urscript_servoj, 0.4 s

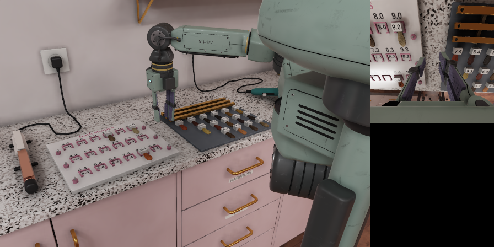R joints 53 107 -86 95 -72 92 45, 745 -30 70, 0 1 -100, -3 -100 -1, 32. Torso joints 564. Base. Camera 0 416 476, 73 -52 -45, -58 -82 1
servoj([0.9265, 1.8722, -1.5046, 1.6647, -1.2587, 1.6027, 0.7805])
rq_move(188)
set_torso([0.564])
set_base([0.000, 0.000, 0.0000])

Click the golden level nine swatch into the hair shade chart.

servoj([1.1713, 1.8569, -1.4727, 1.7715, -1.2644, 1.6051, 0.6561])
set_base([0.000, 0.000, 0.0001])
